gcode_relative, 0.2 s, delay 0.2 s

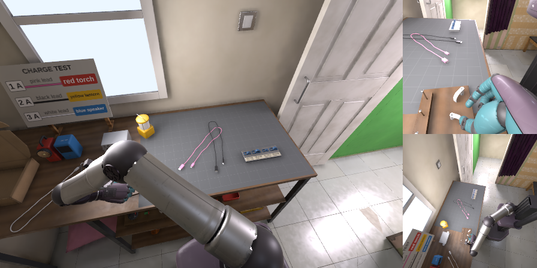R 457 341 66, 50 -22 -84, -38 -92 1, 8, tips 15 30 124, 16 63 125, 6 44 74, -10 40 66, -21 39 59. Base. Camera 18 136 803, 65 -18 -74, -26 -97 0

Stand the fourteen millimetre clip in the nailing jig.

G91 G1 X5.8 Y-2.5 Z-8.7
